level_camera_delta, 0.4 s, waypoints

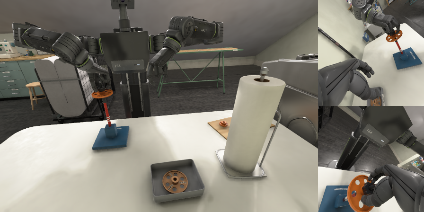R -262 208 608, 0 100 0, 52 0 85, 39, tips 12 14 104, 20 65 105, 5 65 106, -8 34 56, -18 33 50. L -9 164 542, 0 100 0, 84 0 55, 38, tips 13 -14 105, 20 -64 106, 5 -64 105, -9 -34 56, -18 -32 50. Base. Camera 487, -2 45 89, 100 4 0

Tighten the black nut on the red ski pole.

R500501500500503500490t500505500i500495500m500494500r500500500l500500500 L500500500500500500501t500500500m500500500r500500500l500500499 B500500500
